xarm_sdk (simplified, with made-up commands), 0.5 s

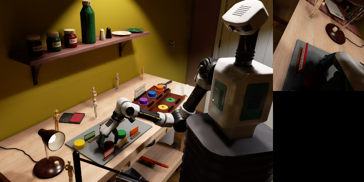R 497 -247 911, 0 -1 -100, 93 38 -1, 60, tips 15 9 124, 23 84 125, 7 84 125, -10 40 66, -22 39 60. Base. Camera 582 762 1684, -20 -89 -42, -98 21 2
arm.set_servo_cartesian([496.6, -246.7, 911.2, -179.6, 0.3, 112.3])
arm.set_gripper_position(529)
arm.move_thumb(15.2, 9.4, 124.1)
arm.move_index(23.4, 84.1, 125.4)
arm.move_middle(6.6, 84.0, 125.4)
arm.move_ring(-10.0, 40.0, 66.2)
arm.move_little(-21.6, 39.2, 59.6)
base.move(0.0, 0.0, 0.0)

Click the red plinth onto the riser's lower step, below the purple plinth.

arm.set_servo_cartesian([496.6, -246.7, 911.3, -179.6, 0.3, 112.3])
arm.set_gripper_position(312)
arm.move_thumb(15.7, 31.0, 121.8)
arm.move_index(23.1, 71.9, 124.9)
arm.move_middle(6.1, 71.5, 123.6)
arm.move_ring(-10.0, 40.0, 64.2)
arm.move_little(-20.6, 39.2, 57.6)
base.move(0.1, 0.1, 0.0)
